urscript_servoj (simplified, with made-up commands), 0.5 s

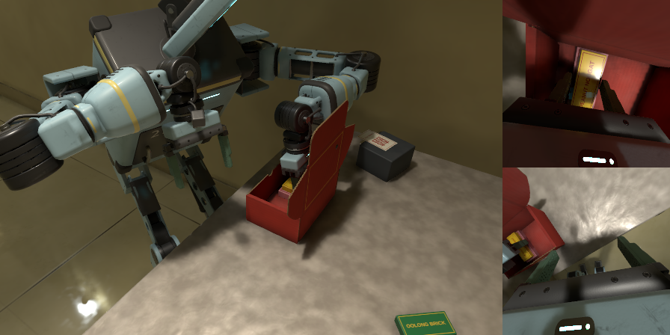R joints 142 33 -77 128 94 -100 94, 424 -107 194, 35 1 -94, 0 -100 0, 110. L joints 128 41 -93 126 77 -91 104, 465 164 38, 22 8 -97, 34 -94 0, 53. Torso joints 267. Base. Camera 1032 -431 727, -64 47 -61, 59 81 0
right: servoj([2.4841, 0.5843, -1.3481, 2.2332, 1.6451, -1.7457, 1.6480])
right: rq_move(0)
left: servoj([2.2371, 0.7218, -1.6302, 2.1912, 1.3473, -1.5850, 1.8188])
left: rq_move(132)
set_torso([0.267])
set_base([0.000, 0.000, 0.0000])

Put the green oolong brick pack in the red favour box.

left: servoj([2.3974, 0.7067, -1.5041, 2.2181, 1.5828, -1.7013, 1.8496])
set_base([0.000, 0.000, 0.0001])
